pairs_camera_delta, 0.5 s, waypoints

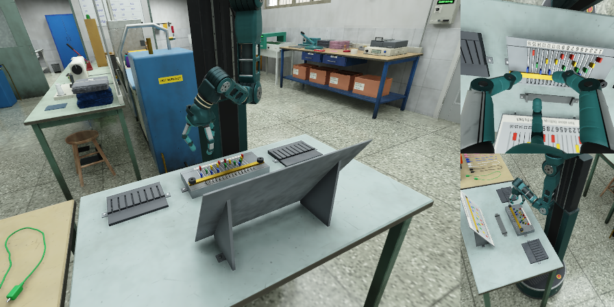R -94 -25 900, 6 88 48, 100 -6 -1, 60, tips 0 -38 152, 33 19 152, -33 19 153. Base. Camera 1375, -6 -88 -48

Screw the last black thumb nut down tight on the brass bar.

position x=+2 y=-3 z=+1 rotation rx=+0.2 ry=+0.1 rz=-0.2 thumb thumb_x=+0 thumb_y=+1 thumb_z=+0 index index_x=-1 index_y=+0 index_z=+0 middle middle_x=+0 middle_y=+0 middle_z=+0 | base forward=+0 left=+0 turn_left=+0.0
